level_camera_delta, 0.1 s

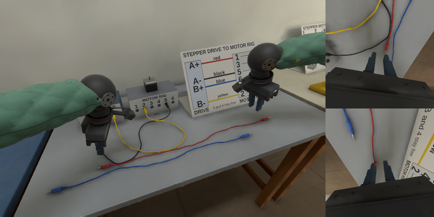R 348 360 483, 22 97 13, -44 -2 90, 22. L -226 366 311, -26 97 -1, 11 2 -99, 22. Camera 444, -4 58 81, 100 7 0

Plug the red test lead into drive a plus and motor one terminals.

R546515501498515499500 L501510486499484501500
